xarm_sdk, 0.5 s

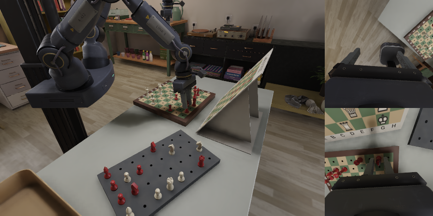R 581 -234 70, 14 -11 -98, -59 -81 0, 27. L 504 309 289, 0 0 -100, 0 -100 0, 110. Base. Camera 492 -877 468, -3 84 -55, 100 2 -2
right.set_servo_cartesian([581.4, -234.3, 69.8, -179.9, -10.3, -36.3])
right.set_gripper_position(210)
left.set_servo_cartesian([504.1, 308.8, 288.9, 180.0, 0.1, 0.0])
left.set_gripper_position(850)
base.move(0.0, 0.0, 0.0)

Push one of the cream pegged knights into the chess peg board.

right.set_servo_cartesian([567.5, -278.6, 126.8, -180.0, -8.1, -35.1])
left.set_servo_cartesian([503.9, 309.0, 288.7, 180.0, 0.1, 0.0])
base.move(-0.2, 0.0, 0.0)
